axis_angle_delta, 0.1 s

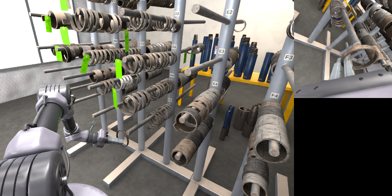R 585 -81 700, 26 -87 -42, -33 -49 81, 9. Camera -164 -201 1322, 91 -4 -41, -3 -100 2

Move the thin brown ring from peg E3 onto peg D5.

position: 0.5 -0.4 -0.1; rotation: -0.75 0.24 -0.62 0.1; gripper: 0.0
